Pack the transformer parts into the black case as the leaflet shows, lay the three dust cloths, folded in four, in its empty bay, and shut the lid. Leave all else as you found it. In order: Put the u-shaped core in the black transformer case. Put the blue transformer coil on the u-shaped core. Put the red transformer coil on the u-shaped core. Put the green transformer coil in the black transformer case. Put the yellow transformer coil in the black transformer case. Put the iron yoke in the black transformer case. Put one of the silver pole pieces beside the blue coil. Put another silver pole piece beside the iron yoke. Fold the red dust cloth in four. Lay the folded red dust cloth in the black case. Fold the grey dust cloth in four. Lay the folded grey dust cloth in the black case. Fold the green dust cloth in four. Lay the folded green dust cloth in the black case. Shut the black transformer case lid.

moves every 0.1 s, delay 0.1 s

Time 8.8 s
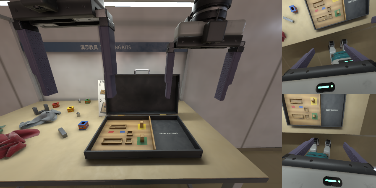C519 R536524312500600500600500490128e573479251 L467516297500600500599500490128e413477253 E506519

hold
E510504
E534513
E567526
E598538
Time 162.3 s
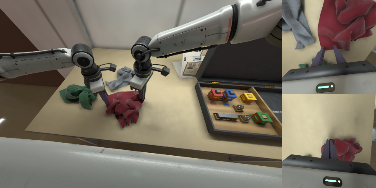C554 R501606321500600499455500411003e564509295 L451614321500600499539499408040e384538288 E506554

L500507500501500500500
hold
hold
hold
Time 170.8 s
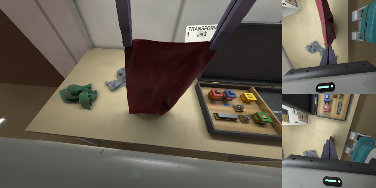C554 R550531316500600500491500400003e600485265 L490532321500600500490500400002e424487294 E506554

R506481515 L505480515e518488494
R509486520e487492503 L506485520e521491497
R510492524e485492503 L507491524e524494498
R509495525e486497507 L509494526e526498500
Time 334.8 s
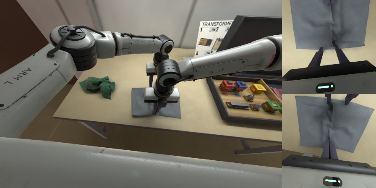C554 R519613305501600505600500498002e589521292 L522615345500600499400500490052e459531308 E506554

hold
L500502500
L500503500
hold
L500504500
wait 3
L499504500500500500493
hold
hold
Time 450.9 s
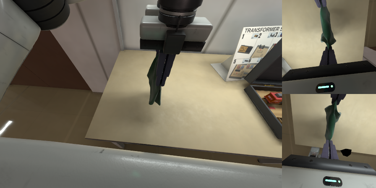C554 R515559304500600500600500491004e587495282 L519563343500600500400500509003e456505303 E506554

hold
hold
hold
hold
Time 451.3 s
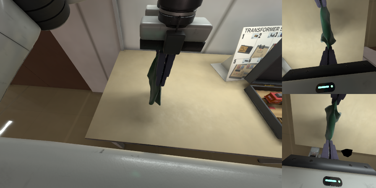C554 R515559304500600499600500491004e587495283 L519563343500600500400500509003e456505303 E506554

hold
hold
hold
hold
B500500497
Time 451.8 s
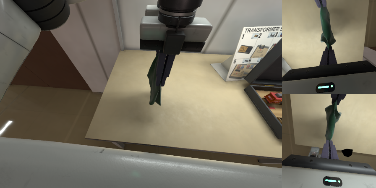C554 R515559304500600499600500491004e587495283 L519563343500600500400500509003e456505303 E506554

B500500490
B499500483
B498500477
B498500470
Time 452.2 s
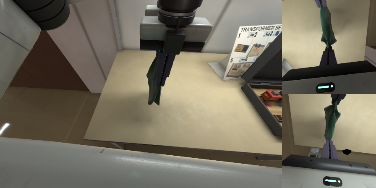C554 R515559304500600499600500491004e588495281 L519563343500600500400500509003e457505304 E506554

R501500500 B498500464
L501500500 B498500458
B498500452
B498500447
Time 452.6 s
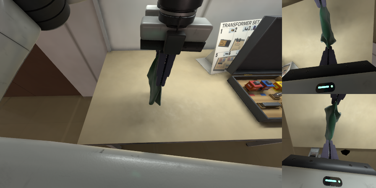C554 R515559304500600499600500491004e588495281 L519563343500600500400500509003e458505304 E506554

B497500442
L501500500 B497500437
B496501433
R501500500500501500500 B496501429
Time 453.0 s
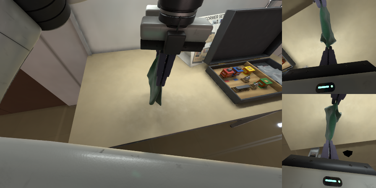C554 R515559304500600499600500492004e589495280 L519563343500600500400500509003e458505304 E506554

B496500426
B496500423
B496500421
B496500419
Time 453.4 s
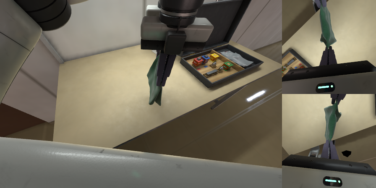C554 R516559304500600499600500491004e589495279 L519563343499600500400500509003e459505304 E506554

B496500418
B496501418
B496501418
B496500419
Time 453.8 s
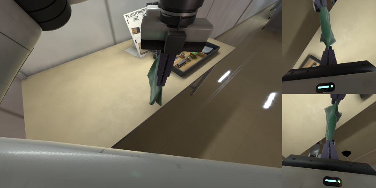C554 R516559304500600499600500491004e589495279 L519563343499600500400499509003e459505304 E506554

B496500420
B496500421
B496500423
B496501426
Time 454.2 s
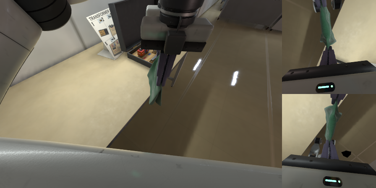C554 R516559304500600499600500491004e589495279 L519563343499600500400499509003e459505304 E506554

B496501430
B497500434
B497500438
R500500500 L500500500 B497500443
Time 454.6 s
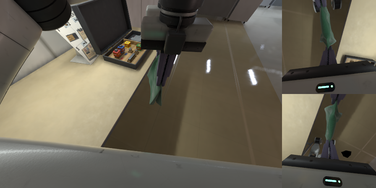C554 R516559304500600500600500491004e589495280 L519563343500600500400500509003e458505304 E506554

B497500448
B498500453
B498500459
R499500500 B498500465
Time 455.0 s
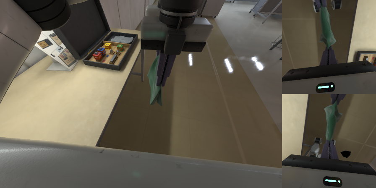C554 R515559304500600500600500491004e588495281 L519563343500600500400500509003e457505304 E506554

L499500500 B499500471
B499500478
B499500485
L499500500 B500500491
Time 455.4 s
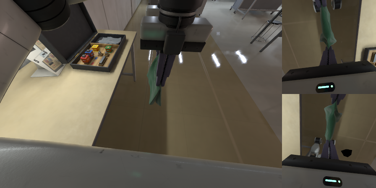C554 R515559304500600499600500491004e587495282 L519563343500600500400500509003e456505303 E506554

R499500500
B505500500
B511500501
R501500501500500500500 B518500500
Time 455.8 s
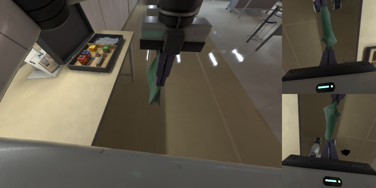C554 R515559304500600500600500491004e587495284 L519563343500600500400500509003e456505305 E506554

B525500500
R500500501 B531500500
B537500500
B542500499
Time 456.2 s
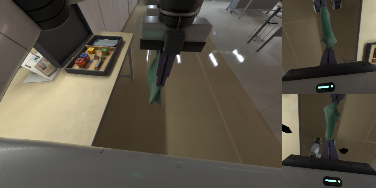C554 R515559304500600500600500491004e587495285 L518563343500600500400500509003e456505306 E506554

B547500499
B552500500
B557500500
B560500500
